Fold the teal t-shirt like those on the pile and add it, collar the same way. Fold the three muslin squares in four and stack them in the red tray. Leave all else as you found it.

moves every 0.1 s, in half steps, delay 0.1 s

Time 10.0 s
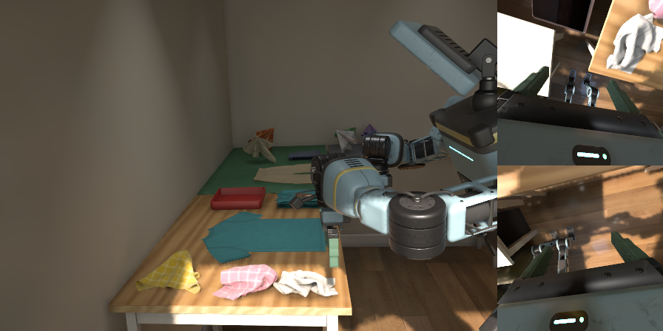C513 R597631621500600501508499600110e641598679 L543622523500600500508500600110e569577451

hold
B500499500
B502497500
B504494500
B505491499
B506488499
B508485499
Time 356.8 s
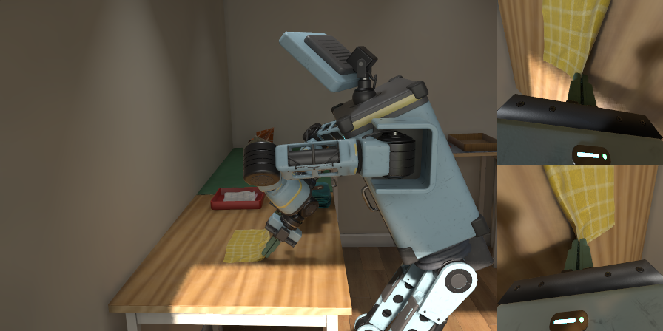C513 R510660678438578507422438510002e566587742 L503659613440580508579561491002e504570555

R502504501
hold
L500500500
hold
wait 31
R500500500500500500505 L500500500499500502505
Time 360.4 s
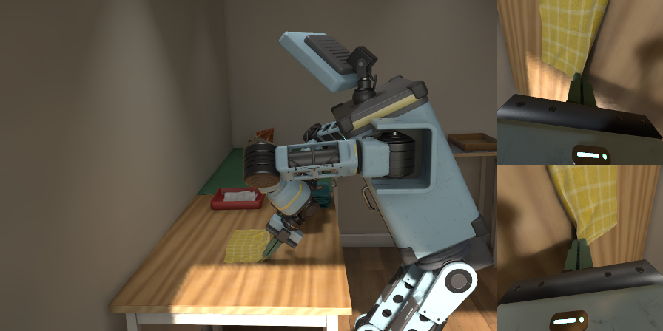C513 R511661678438578506422438510002e566588742 L503659613440580508579560490002e504570555

hold
R500500500500500500507 L502500501500500500507
R501498498 L503498499
R503496499500500500503 L503496499500500500503
R504496500 L504494500
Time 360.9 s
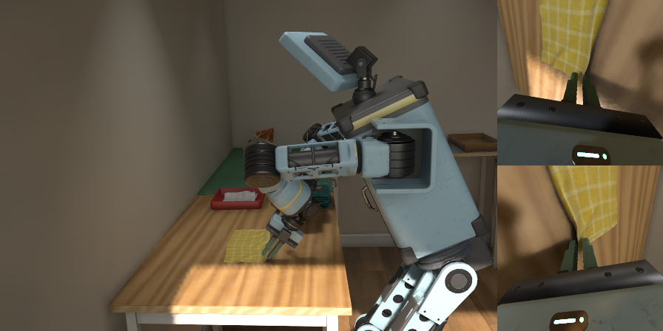C513 R511660678438579506422438510014e566587742 L504659613440579508579561490014e504570555

R511490501 L511490501501500498500
R516482499501500498500 L516482499499500497500e499482502
R519478498 L517478497499500497500
R516480499499500497500 L514480498
R509488500 L508488497
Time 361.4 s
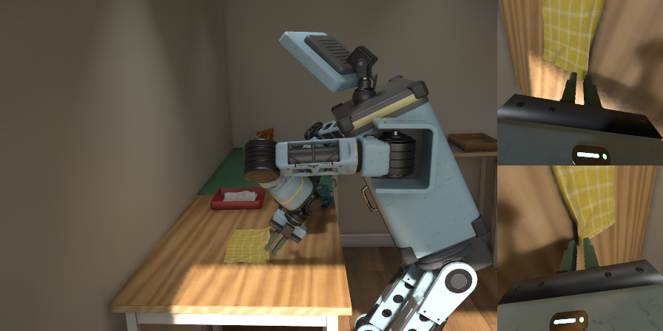C513 R515656677439579506421439510014e568586744 L508654613441580508580560490014e504567555

L503494499
hold
R500500500
hold
R496496498501498498504 L499496502501498498503
R487488498503494493500 L499490506502494492500
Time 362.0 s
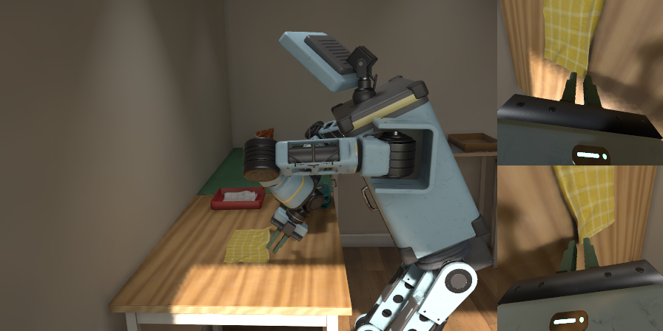C513 R515655677440580506421440510016e568585744 L508653613441581507580559491017e504566555

R477478498505488485505e480466499 L498482510504488487503
R469470496506482478500e475456497 L496476513507482481500
R465468494507478477504e472454493 L495472515508478479503
R463470494507478477500 L496474518509478477500
R462476491509478477503 L498482519508478479503
